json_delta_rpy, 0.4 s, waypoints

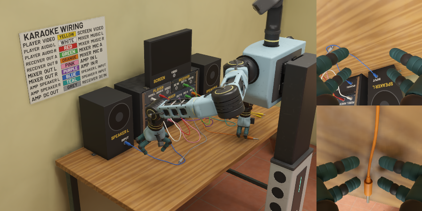R 226 -151 2, 0 0 -100, 39 -92 0, 24, tips 19 -20 110, 19 20 109, -19 20 109, -19 -21 110. L 290 486 192, 26 -16 -95, 50 87 0, 57, tips 19 36 119, 19 -37 119, -19 -37 119, -19 37 119. Base. Camera -654 1480 1015, 61 -67 -41, -74 -67 -1

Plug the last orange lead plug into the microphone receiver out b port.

{"right": {"position": {"x": -0.6, "y": -0.3, "z": -16.2}, "rotation": {"roll": 0.2, "pitch": -0.6, "yaw": -2.0}, "grip": 0.07, "thumb": {"thumb_x": 0.0, "thumb_y": 9.7, "thumb_z": 0.0}, "index": {"index_x": 0.0, "index_y": -8.2, "index_z": 0.0}, "middle": {"middle_x": 0.0, "middle_y": -8.1, "middle_z": 0.0}, "ring": {"ring_x": 0.0, "ring_y": 8.1, "ring_z": 0.0}}, "left": {"position": {"x": -0.2, "y": 0.1, "z": 0.0}, "thumb": {"thumb_x": 0.0, "thumb_y": 0.8, "thumb_z": 0.0}, "index": {"index_x": 0.0, "index_y": -0.3, "index_z": 0.2}, "middle": {"middle_x": 0.0, "middle_y": 0.0, "middle_z": 0.1}, "ring": {"ring_x": 0.0, "ring_y": -0.1, "ring_z": 0.1}}, "base": {"forward": 0.2, "left": 0.0, "turn_left": 0.0}}
